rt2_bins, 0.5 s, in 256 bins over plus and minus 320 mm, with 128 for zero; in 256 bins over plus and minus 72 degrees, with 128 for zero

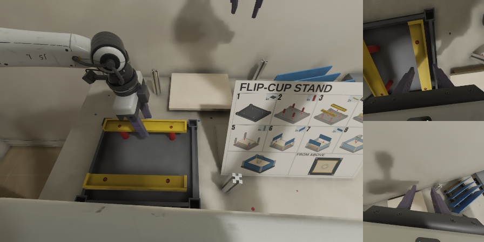R 682 -153 1120, 52 -22 -82, -39 -92 0, 50. L 421 136 883, 0 -10 -100, 100 3 -1, 62. Base. Head 3 56. Camera 141 4 1330, 56 3 -83, 5 -100 0

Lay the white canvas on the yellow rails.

0 117 120 96 138 149 89 38 145 125 154 129 128 127 51 128 128 128 128 128
